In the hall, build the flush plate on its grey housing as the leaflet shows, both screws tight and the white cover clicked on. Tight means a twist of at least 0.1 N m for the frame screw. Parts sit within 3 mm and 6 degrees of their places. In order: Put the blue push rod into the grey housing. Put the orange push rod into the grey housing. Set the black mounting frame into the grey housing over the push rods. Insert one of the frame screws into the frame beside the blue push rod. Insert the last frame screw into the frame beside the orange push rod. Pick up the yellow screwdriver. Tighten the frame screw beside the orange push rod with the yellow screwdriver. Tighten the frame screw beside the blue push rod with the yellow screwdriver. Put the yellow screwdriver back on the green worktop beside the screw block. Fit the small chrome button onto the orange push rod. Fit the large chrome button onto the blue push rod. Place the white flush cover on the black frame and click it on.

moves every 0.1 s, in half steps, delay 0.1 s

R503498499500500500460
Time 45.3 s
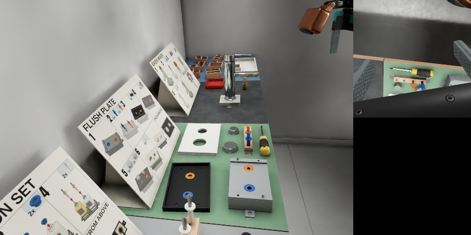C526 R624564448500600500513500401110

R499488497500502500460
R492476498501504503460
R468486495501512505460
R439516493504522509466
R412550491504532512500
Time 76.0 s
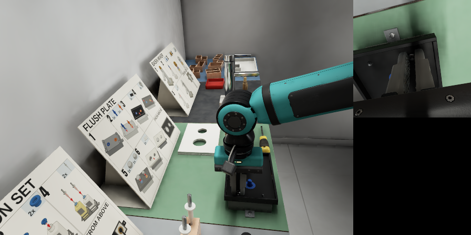C526 R524625377500600500403500523010

hold
R504484498
R503464499
R509444517
R518434548
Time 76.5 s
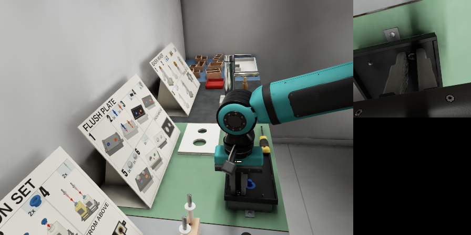C526 R524624377500600500403500523014

R529444583
R539470610
R545494626500502500506
R547508634
R546512636
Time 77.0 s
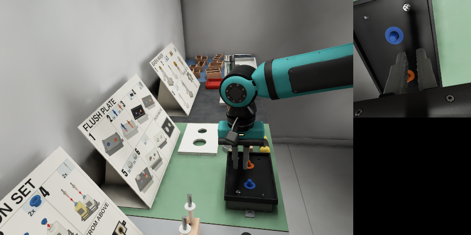C526 R529616393500600500403500523019

R548512637
R548512637
R548514637
R548512637
R548512637
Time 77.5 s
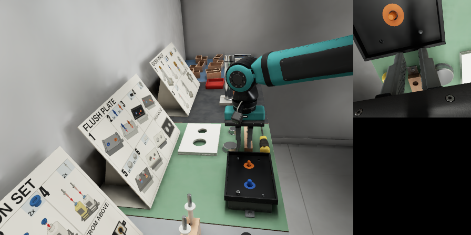C526 R539618421500600499403500523020

R548514637
R548512637
R549516635
R547518631
R540526611
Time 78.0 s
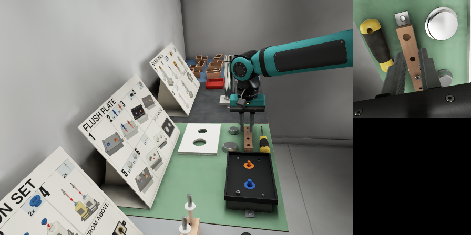C526 R548622449500600499403500523020

R528538578
R516538543
hold
R504510505
hold
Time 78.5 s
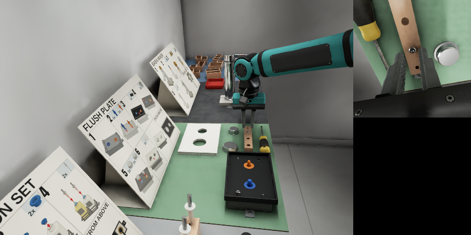C526 R553628465500600500403500523020

hold
hold
R501508498
R502518497
R502526497
R501524498
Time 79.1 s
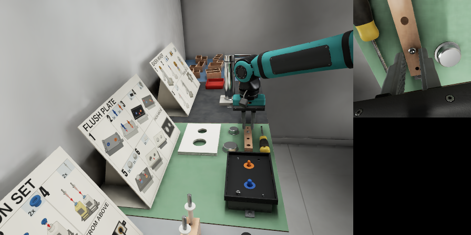C526 R554630465500600500403500524020

R501516498
hold
hold
hold
R501498498500500500480
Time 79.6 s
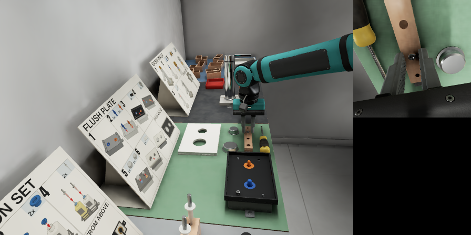C526 R553634465500600500403500524020

hold
hold
hold
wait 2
R502478497
R502460489
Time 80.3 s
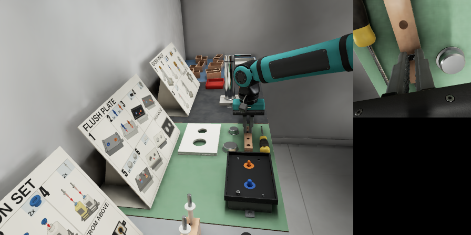C526 R553634465500600500403500524010

R498448457
R494452421
R489460391
R488466376
R487470371
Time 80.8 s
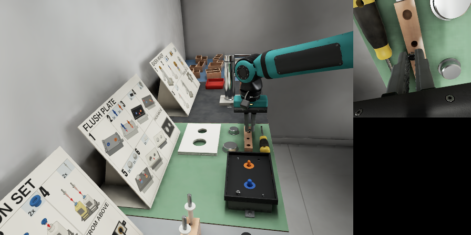C526 R552626455500600500403500524010

R488470369
R487472366
R487472366499498502500
R488476369
R489484379
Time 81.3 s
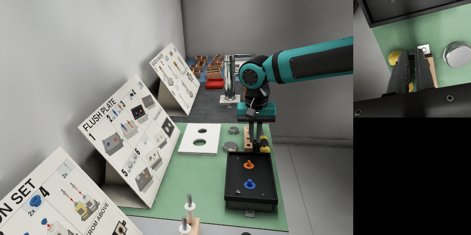C526 R549620426500600501403500523010

R492504409
R496520441
R499524471
hold
hold
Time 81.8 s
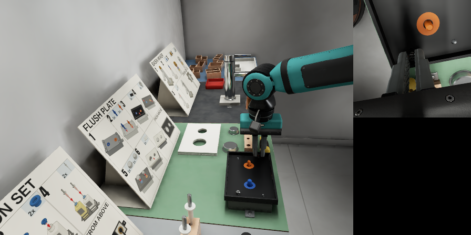C526 R547622411500600500403500523010

R501498498
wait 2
R503502499
R503506499
R503512499
R503512499
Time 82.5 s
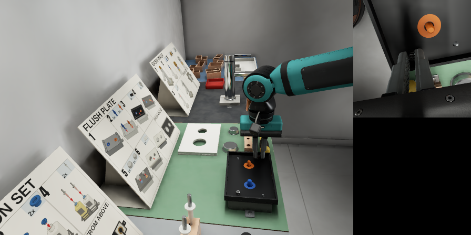C526 R547624411500600500403500523010

R503510499
hold
hold
R503502499500500500510
R503502499500500500504
hold
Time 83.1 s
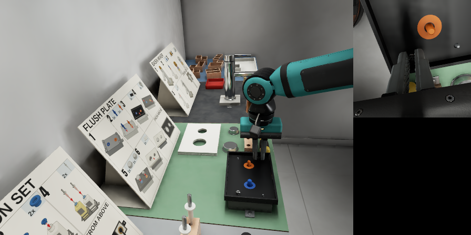C526 R547625411500600500403500523018

hold
R501494498
R503476502503500499500
R508458510505500499500
R524454538519502495500
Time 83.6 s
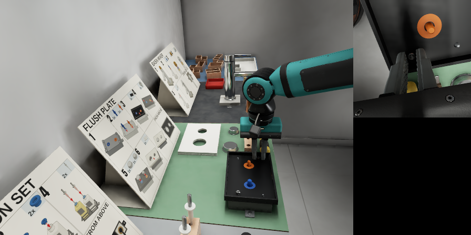C526 R547624411500600501403500523014

R537464569532502494500
R550480596543502491500
R555490606547500489530
R556504604547500489500
R550518596544500489500
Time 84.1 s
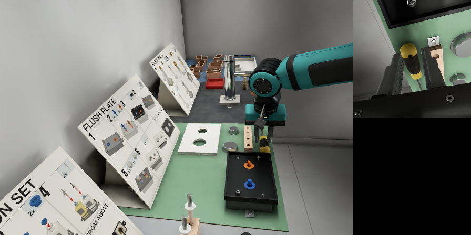C526 R554619424505598521403500524026

R537536569533500492500
R523546542522500495500
R512538519
hold
hold
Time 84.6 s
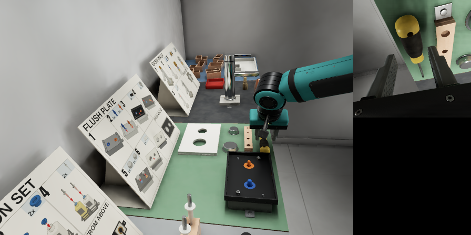C526 R561626438510591541403500524044

hold
hold
R501512498
R499526497
R498540499
R500542500
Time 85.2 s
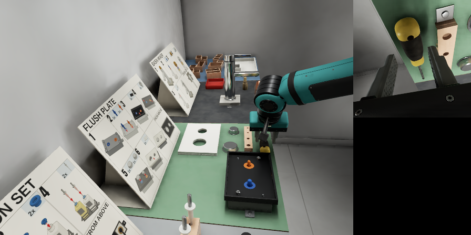C526 R561628438510591541403500524044

R501540498
R501534498
R502524497
hold
hold
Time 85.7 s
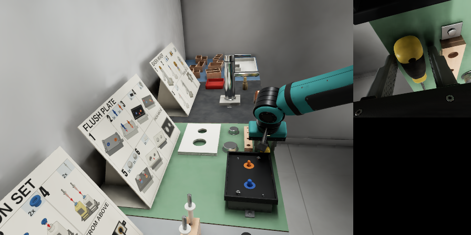C526 R561636438510591541403500524044

hold
R503496499500500500460
R503496499500500500460
R503498499500500500460
R501498498500500500490
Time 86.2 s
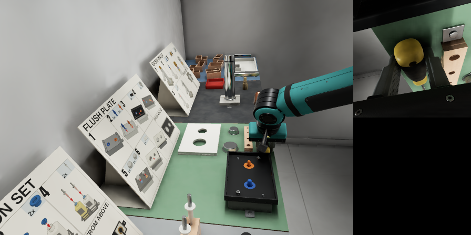C526 R561637438510591541403500524033

R501498498500500500490
R501498498500500500490
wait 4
R501476498
R501450498
R499412495495500501500
R493388489488500504500
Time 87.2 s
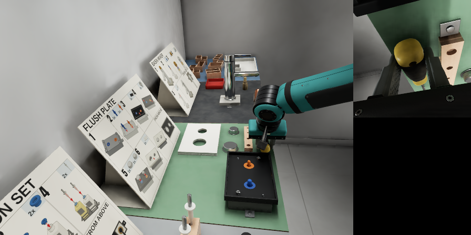C526 R561633438510591541403500524032

R485386479475500506500
R476400469464500509500
R472424465456500511500
R469440462453500511500
R467450461451500512500
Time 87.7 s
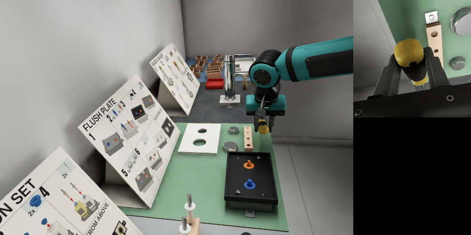C526 R557614433505598521403500524032

R468452460451500512500
R468454460451500512500
R470452461451500512500
R468452460451500512500
R467452461451500512500
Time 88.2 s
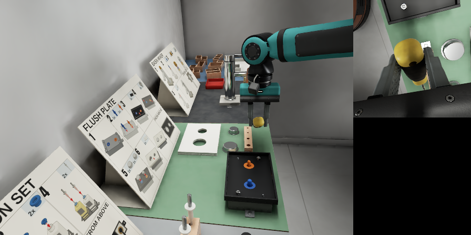C526 R550604425497599487403500524032

R469452462451500512500
R471454464453500511500
R476468469462500509500
R483486478473500507500
R491498488484500504500
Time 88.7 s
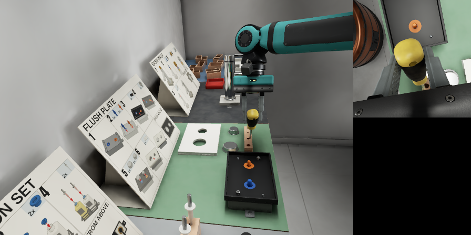C526 R544596418490590457403500524032

R499502495
hold
hold
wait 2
R503504502
R503510507
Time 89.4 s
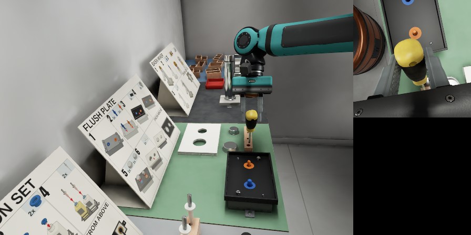C526 R543597418488587453403500524032

R505516510
R505518510
R505516510
R505514508
R503508507
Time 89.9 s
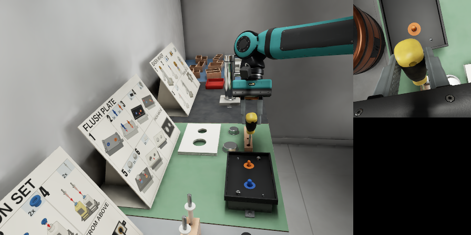C526 R543600420488587452403500524032

hold
R504494509505500499500
R506488518514500497500
R510480534522500495500
R513476545532500494500
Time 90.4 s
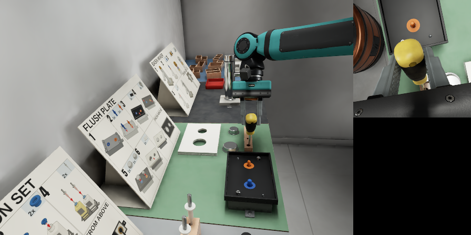C526 R544601421489588454403500524033

R515476553535500493500
R515478553537500492500
R515480556537500492500
R517482557538500491500
R518486560538500491500
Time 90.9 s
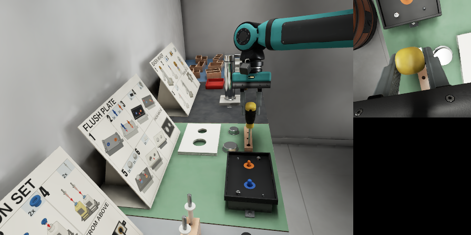C526 R546597430493596472403500524032

R516488559538500491500
R514490550533500492500
R511494539527500493500
R509494524519500495500
hold
